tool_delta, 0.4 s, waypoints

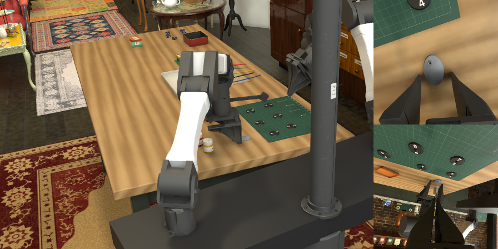R 277 621 1470, -73 60 -32, 47 11 -88, 2. L 95 713 1376, 2 100 -1, 7 -1 -100, 53. Camera 1526, -4 43 90, 100 9 0

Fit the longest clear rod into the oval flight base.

R500500500500500500498 L500499500501501499475
